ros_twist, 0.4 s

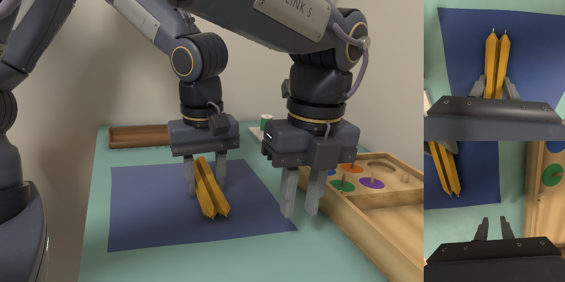R 542 -119 63, 0 0 -100, 100 -3 0, 26. L 451 40 17, 9 0 -100, -100 3 -9, 41. Base. Camera 306 -489 323, 26 89 -37, 97 -26 4

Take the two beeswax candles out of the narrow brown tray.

right_twist: {linear: {x: 0.000, y: 0.019, z: -0.015}, angular: {x: 0.00, y: 0.00, z: 0.00}}
right_gripper: {position: 0.026}
left_twist: {linear: {x: 0.005, y: 0.002, z: 0.034}, angular: {x: 0.00, y: 0.09, z: 0.00}}
left_gripper: {position: 0.055}
cmd_vel: {linear: {x: 0.000, y: 0.000}, angular: {z: 0.000}}
